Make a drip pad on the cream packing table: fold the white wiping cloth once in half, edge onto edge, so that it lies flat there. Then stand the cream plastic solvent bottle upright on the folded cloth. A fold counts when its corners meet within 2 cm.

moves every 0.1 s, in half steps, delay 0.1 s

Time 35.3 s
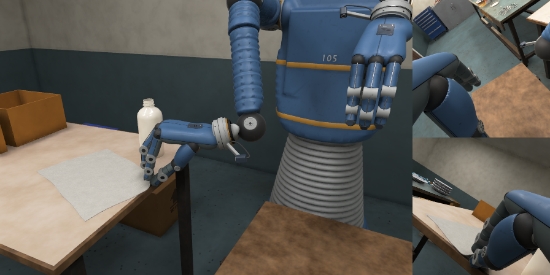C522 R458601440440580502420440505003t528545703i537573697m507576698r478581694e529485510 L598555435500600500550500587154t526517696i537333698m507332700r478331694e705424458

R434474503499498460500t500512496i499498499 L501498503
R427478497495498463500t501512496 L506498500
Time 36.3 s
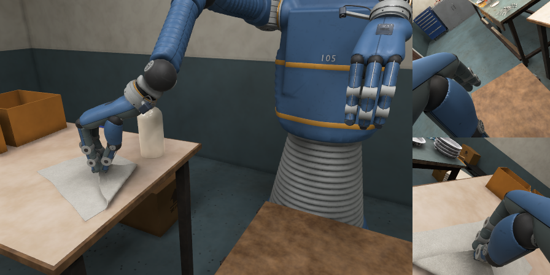C522 R421596443483599502402483514000t526565699i537582700m507580699r478581694e498480531 L597555435500600500550500587154t526517696i537333698m507332700r478331694e706424458

R431494557492538506500t502518494i499489496
R446494560494540506500t502519494m501495498
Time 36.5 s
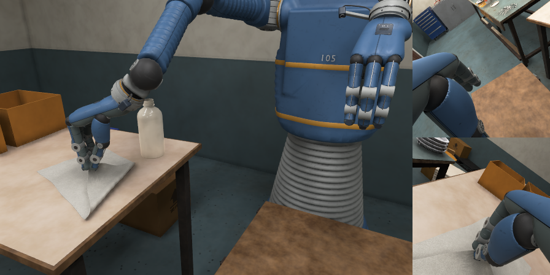C522 R413596447484599501404484524000t526565699i537582700m507580699r478581694e496484532 L597555435500600500550500587154t526517696i537333698m507332700r478331694e706424458

R455494565494540506500t502520493i499488496
R464494566494540506500
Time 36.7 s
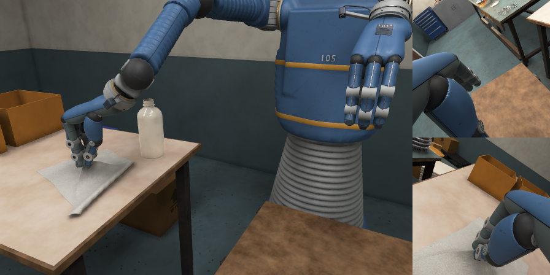C522 R408595452483598501408483535000t526565699i537582700m507580699r478581694e495487532 L597555435500600500550500587154t526517696i537333698m507332700r478331694e706424458

R469494568494540506500t502521492i499487495
R477496570496540505500t502522492m500494497
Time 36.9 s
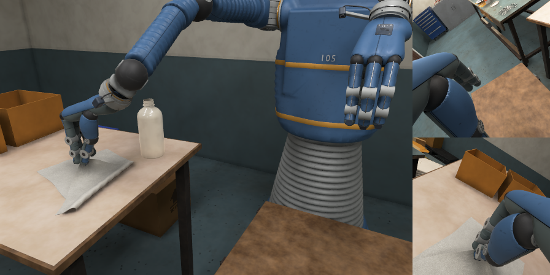C522 R404595457482598501412483545000t526565699i537582700m507580699r478581694e494489533 L597555435500600500550500587154t526517696i537333698m507332700r478331694e706424458

R481496570496540505500t503523492i499487495
R488496570496538505500t503524491
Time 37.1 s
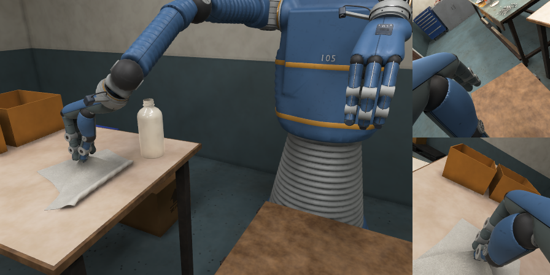C522 R402595462480598501418483555000t526565699i537582700m507580699r478581694e493491533 L597555435500600500550500587154t526517696i537333698m507332700r478331694e706424458

R491496571496538505500i499485494
R500498571498540506500t503525491m501494497
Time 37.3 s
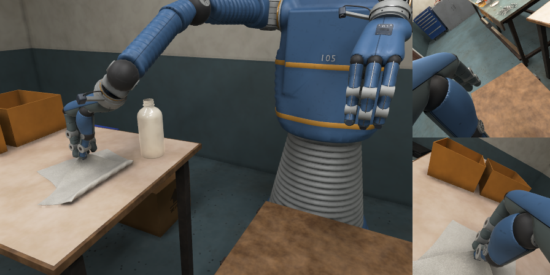C522 R400595467479598502425483564000t526565698i537582700m507580699r478581694e493492534 L597555435500600500550500587154t526517696i537333698m507332700r478331694e706424458

R506500571498540506500t503526491 L501496503
R513500570498540506500t503527490i499484494
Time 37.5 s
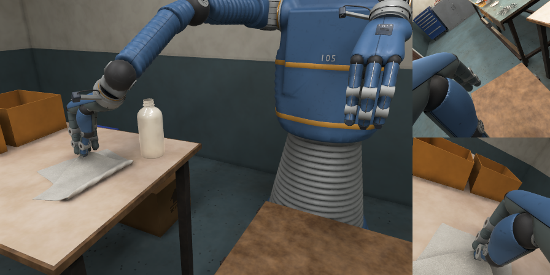C522 R399596473478598502432483572000t526566698i537582700m507580699r478581694e491493535 L597555435500600500550500587154t526517696i537333698m507332700r478331694e706424458

R519502570498540506500m501493497
R521502570498540506500t503528489i498482493
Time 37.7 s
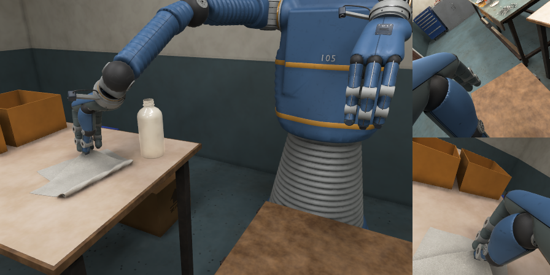C522 R400596478477597504441483579000t526566698i537582700m507580699r478581694e491493536 L597555435500600500550500587154t526517696i537333698m507332700r478331694e706424458

R526504568498540506500i498482493e508532490 L504498501
R527506566500538506500t503529488m501493496
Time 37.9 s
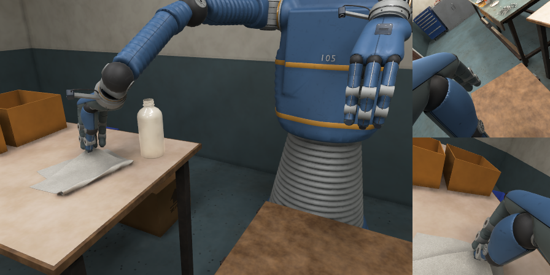C522 R401597483476597505451483585000t526566698i537582701m507579699r478581694e490493537 L597555435500600500550500587154t526517696i537333698m507332700r478331694e706424458

R527504557501534504500
R525504544501526503500
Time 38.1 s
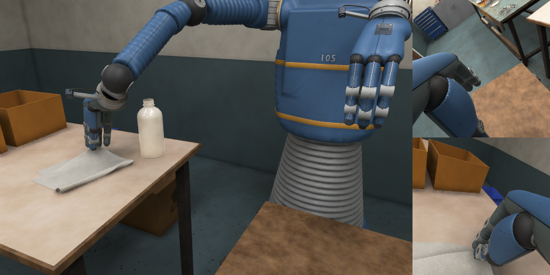C522 R402597489474596507461483590000t526566698i537582701m507579699r478581694e489492537 L597555435500600500550500587154t526517696i537333698m507332700r478331694e706424458

R518502533502520501500
hold
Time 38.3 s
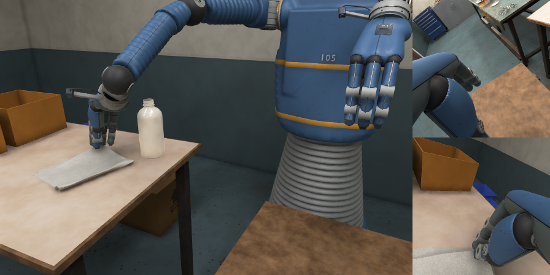C522 R404598493474596509469483593000t526567698i537582701m507579699r478581694e489492538 L597555435500600500550500587154t526517696i537333698m507332700r478331694e706424458

Rt503525490i499483493m501494497
Rt502522493i499485495m501495498
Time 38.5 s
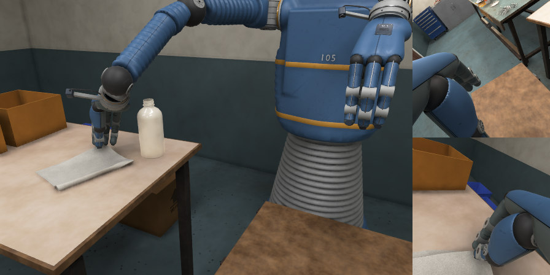C522 R405599495474596510473483595000t526567698i537582701m507579699r478581694e489493538 L597555435500600500550500587154t526517696i537333698m507332700r478331694e706424458

Rt502515495i499489496m500497499
Rt501514496i498490497
